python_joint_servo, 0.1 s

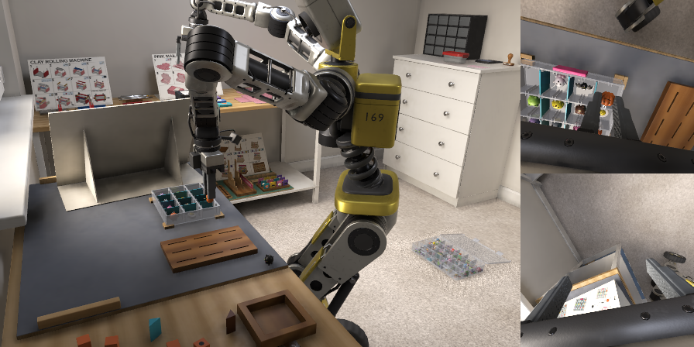R joints 125 29 -125 46 -59 92 74, 586 -317 333, 15 0 -99, -88 -45 -13, 110. L joints -52 136 34 130 96 -53 -70, 332 209 75, 0 0 -100, -64 77 0, 18. Torso joints 377. Base. Camera -73 1189 551, 24 -90 -37, -96 -27 1
right.servo_j([2.186, 0.501, -2.177, 0.795, -1.032, 1.611, 1.285])
right.gripper.move(0.110)
left.servo_j([-0.902, 2.376, 0.596, 2.260, 1.679, -0.929, -1.223])
left.gripper.move(0.018)
torso.move(0.377)
base.move(0.000, 0.000, 0.000)

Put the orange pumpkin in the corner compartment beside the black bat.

left.servo_j([-0.910, 2.376, 0.591, 2.256, 1.670, -0.923, -1.215])
left.gripper.move(0.016)
